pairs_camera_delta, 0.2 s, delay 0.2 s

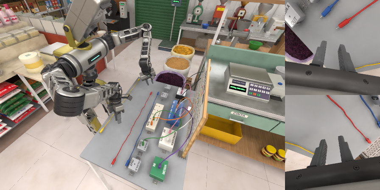R -146 150 791, 4 90 43, 55 34 -76, 27. L 61 -97 1054, 24 57 79, -93 37 2, 27. Base. Camera 747, 1 -73 -69

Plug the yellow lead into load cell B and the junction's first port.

R: position x=-72 y=+21 z=+5 rotation rx=-12.6 ry=-28.9 rz=+5.8 | L: position x=-64 y=-53 z=+85 rotation rx=+25.4 ry=+5.8 rz=+20.2
